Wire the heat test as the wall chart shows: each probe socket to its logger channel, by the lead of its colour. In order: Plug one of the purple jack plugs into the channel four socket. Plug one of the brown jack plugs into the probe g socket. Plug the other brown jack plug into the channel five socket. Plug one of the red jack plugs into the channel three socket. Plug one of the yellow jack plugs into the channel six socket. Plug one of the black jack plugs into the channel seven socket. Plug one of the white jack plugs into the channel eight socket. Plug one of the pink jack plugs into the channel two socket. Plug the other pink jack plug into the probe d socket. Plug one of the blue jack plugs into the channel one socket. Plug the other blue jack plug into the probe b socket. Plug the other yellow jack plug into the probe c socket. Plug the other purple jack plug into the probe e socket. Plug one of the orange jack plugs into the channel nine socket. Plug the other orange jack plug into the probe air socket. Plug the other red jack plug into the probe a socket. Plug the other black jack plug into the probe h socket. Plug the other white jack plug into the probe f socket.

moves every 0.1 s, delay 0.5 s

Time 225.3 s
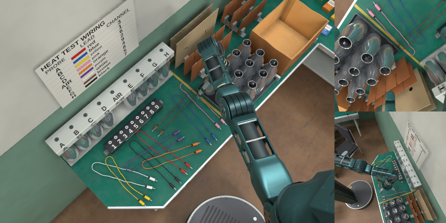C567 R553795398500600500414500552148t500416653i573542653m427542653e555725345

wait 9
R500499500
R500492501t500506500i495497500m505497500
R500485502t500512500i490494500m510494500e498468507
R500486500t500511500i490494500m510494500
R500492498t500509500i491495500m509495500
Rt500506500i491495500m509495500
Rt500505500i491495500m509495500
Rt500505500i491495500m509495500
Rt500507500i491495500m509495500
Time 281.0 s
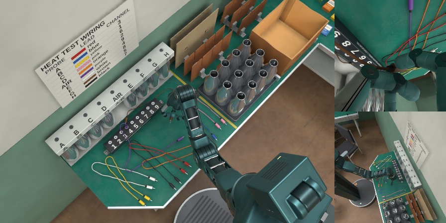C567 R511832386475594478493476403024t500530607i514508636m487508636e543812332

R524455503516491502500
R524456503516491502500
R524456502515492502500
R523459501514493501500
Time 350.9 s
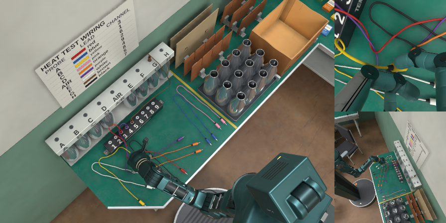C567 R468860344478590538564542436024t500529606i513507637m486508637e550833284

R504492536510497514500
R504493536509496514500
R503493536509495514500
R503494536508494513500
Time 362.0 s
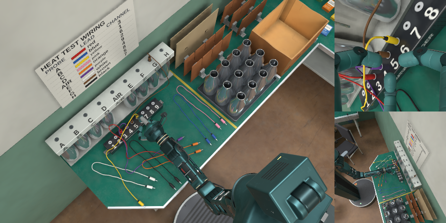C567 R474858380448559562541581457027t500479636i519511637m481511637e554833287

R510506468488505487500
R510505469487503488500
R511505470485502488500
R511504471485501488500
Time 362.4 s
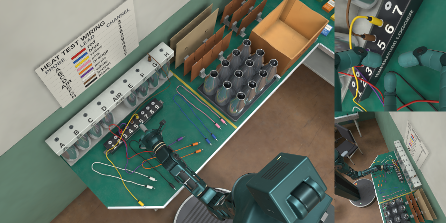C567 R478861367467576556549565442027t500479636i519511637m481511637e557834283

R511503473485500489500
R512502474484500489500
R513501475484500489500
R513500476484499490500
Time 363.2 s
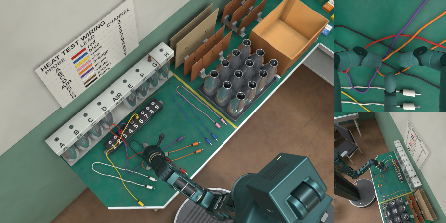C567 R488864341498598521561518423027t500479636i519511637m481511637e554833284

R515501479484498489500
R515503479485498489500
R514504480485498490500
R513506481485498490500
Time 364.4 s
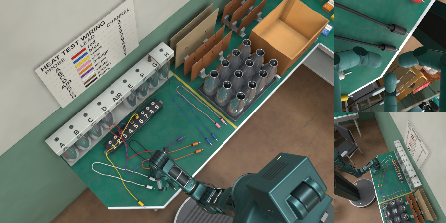C567 R506868314539583461559445441027t500479636i519511637m481511637e546831290

Rt500508508
Rt500513501
Rt500521489
Rt500521488
Rt500519486
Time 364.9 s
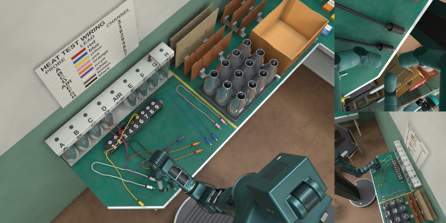C567 R507868314539583461559445441027t500479636i519511637m481511637e546831290

Rt500517485
Rt500516484
Rt500514485
Rt500512487
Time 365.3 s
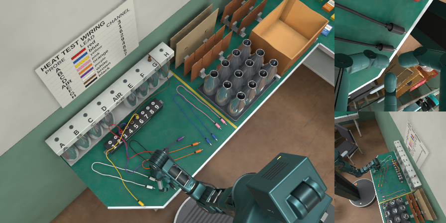C567 R507868314539584461559445441014t500498635i519511637m481511637e546831290

hold
hold
R500508500
R500515500
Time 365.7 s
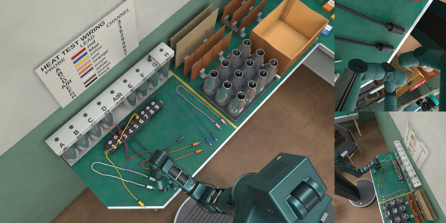C567 R507868314539584461559445441026t500520617i519511637m481511637e546831290

R501519500
R501519500
R500517500
R500514500
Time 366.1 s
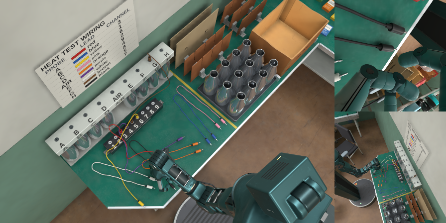C567 R506868314539584461559445441032t500529607i519511637m481511637e546832290

R500508500t500500499
Rt500500498
Rt500500499
hold
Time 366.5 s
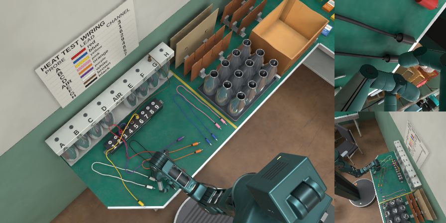C567 R507876314539583461559445441032t500529606i519511637m481511637e548832289

Rt500500501i493496502m507496502
Rt500500501
Rt500500501i493496502m512493492
Rt500500501i493496502m512493490
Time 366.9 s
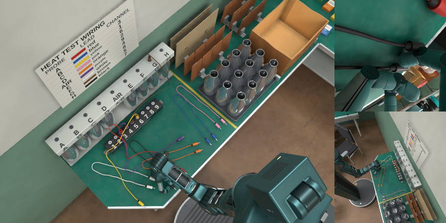C567 R507879314539583461559445441032t500529605i519511637m481511637e548832288

Ri487493490
Rt500500498
Rm507496494
hold
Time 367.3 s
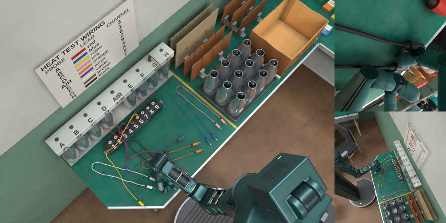C567 R507879314539584461559445441026t500529606i515509639m486508638e548832288

Rm507496495
hold
Rt500500501
hold
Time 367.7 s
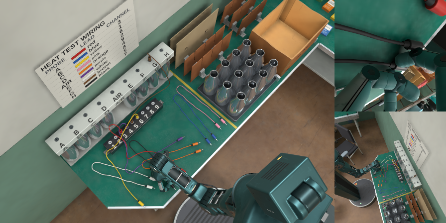C567 R507879314539584461559445440024t500529605i515509639m488507634e548832288

Rt500500502i487492490m507496496
hold
R500501500
R499494500
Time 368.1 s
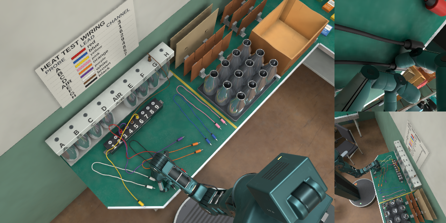C567 R507879314539584461559445440024t500529604i515509638m488507634e548832288

R499484500
R500480500
R500482500500499500500
R500489500
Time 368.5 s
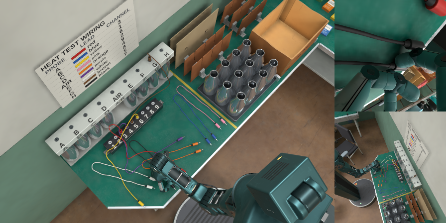C567 R507879314539584461559445440024t500529606i515508638m488507635e548832288

hold
hold
R498495503503501502500
R495489506506501504500
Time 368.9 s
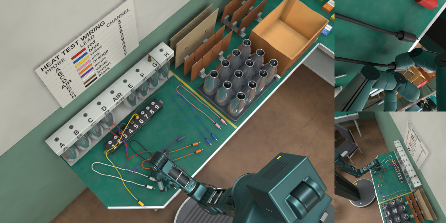C567 R507872314538584461559445441024t500530606i514508638m488507635e547832289

R493489510510501506500
R490491515513502508500
R489493517515503509500
R488494518516503509500
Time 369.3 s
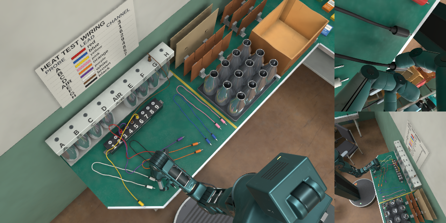C567 R507870314539584462559446441024t500530606i514508638m488507635e547832289

R488496519515502509500
R488497519515501509500
R487498520516502509500
R487498520516502509500
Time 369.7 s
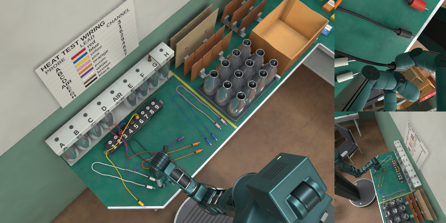C567 R503866320528593476563463431024t500529606i514508638m488507635e548832288

R488499521516502509500
R488499522516502509500
R489499522516501509500
R489498523516501510500
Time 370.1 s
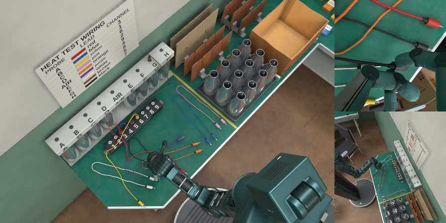C567 R497864329515599498563489423024t500530606i514508638m488507635e551833285

R490497523515501510500
R490495525515500510500
R491495526516499510500
R491494528515499511500
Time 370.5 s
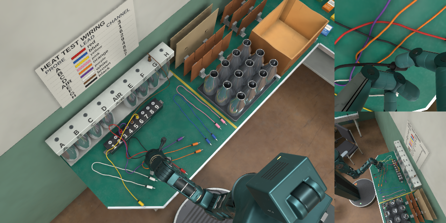C567 R490864341500597524560520423024t500529606i514508638m488507635e555833282

R491492530515499511500
R491492532514497511500
R492492534513495512500
R493491535513494512500
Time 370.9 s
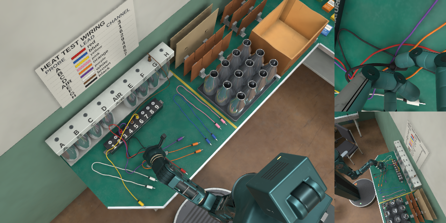C567 R486862351488589543556542429024t500530606i514508638m488507635e558834281

R494491535512492512500
R494492535510491511500
R495493534508490511500
R496494533507489510500
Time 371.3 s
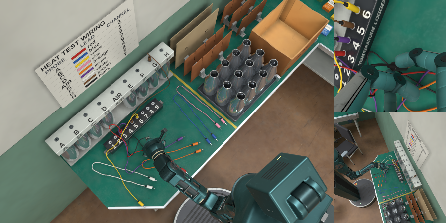C567 R481858365472575560549565442024t500530606i514508638m487507635e559834281

R495497533506488508500
R493500532505489507500
R491503530503493505500
R489506526
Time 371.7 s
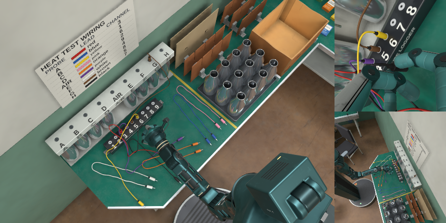C567 R478854380453558566542581459024t500529606i514508638m487508636e556833287

R491508518
R496509509
R499506503
hold
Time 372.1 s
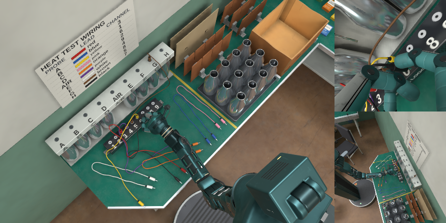C567 R475854395436546562538588473024t500530606i513508638m487508636e550830300

hold
R500503499496500506500
R500505499492500511500
R501506500494500508500
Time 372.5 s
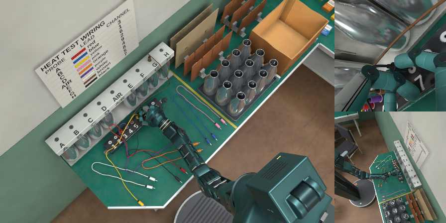C567 R472857401435546561537589473024t500529606i513508638m487508636e547828306

R500506501
R499506500
R499506500
R500507500
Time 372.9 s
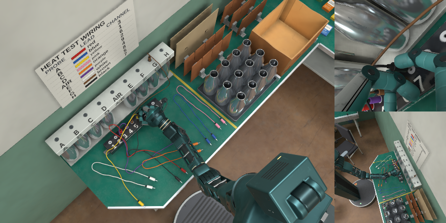C567 R472858401432544559532590470024t500530606i513508638m487508636e547827307

R501508500
R501508499t500500498
Rt500499497i491495493
hold
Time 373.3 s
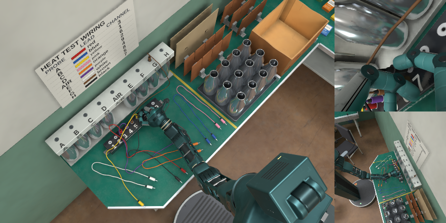C567 R471860401430542558527590467022t500530606i511507636m487508636e546827309

hold
hold
R501509500
R501512501
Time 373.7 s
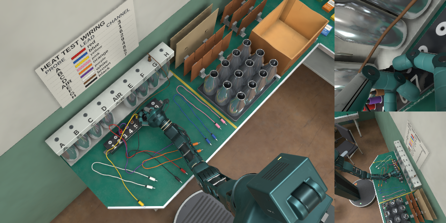C567 R471861402430542558527590467022t500529605i511506636m487508636e545826309

R502515500
R501517499
R501517500
R501514500
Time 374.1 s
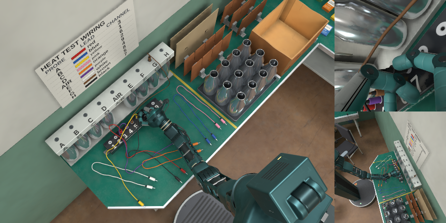C567 R471861402430542558527590467021t500528603i511506636m487508636e545826310

Rt500500499
R501513499
R501510499t500501500
R500508499
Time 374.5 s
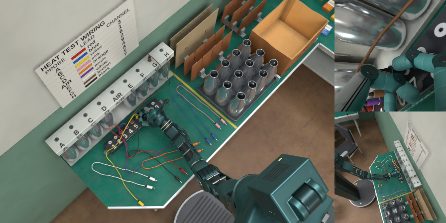C567 R471863402430541558527591468021t500528604i511506635m487508635e544825312

R500507499t500500502
hold
hold
R501505499t500501501i494496495m506496496
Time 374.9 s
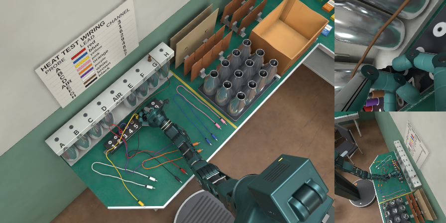C567 R471863402430541558527591468021t500528603i511506635m487508635e544825312

R501501499t500501500i498499499m502499499
R502495497501500495500t500500499i501500500m499500500
R503488494503500493500t500498501
R504485494503500495500t500497502i501501499m499501499
R504487495t500497502i501501499m499501499
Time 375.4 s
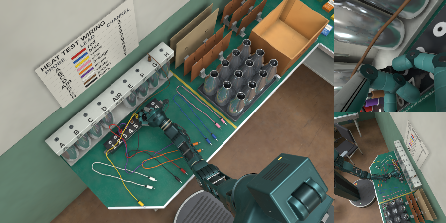C567 R471863402430542558528590467021t500529605i511506635m487508635e545825311

R502491499t500485512i505503500m495503500
R498493503t500471521i510506501m490506501
R495496505t500468522m492505501
R494499505t500472517i505503501m496503501
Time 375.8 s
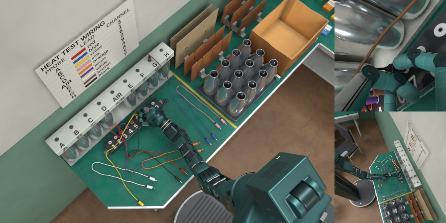C567 R472860401433546558534589469024t500528605i512507636m485509636e547828306

R496500503t500479510i500500501m500500501
Rt500486506i497499500m502499500
Rt500492503i497498500m504498500
Rm504498500
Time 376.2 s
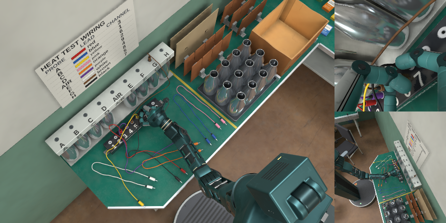C567 R472856401433546559535589470019t500507622i518511636m479512636e547828306

Rm504498500
Ri498499501m502499501
Ri498499501m502499501
Ri497499500m503498500
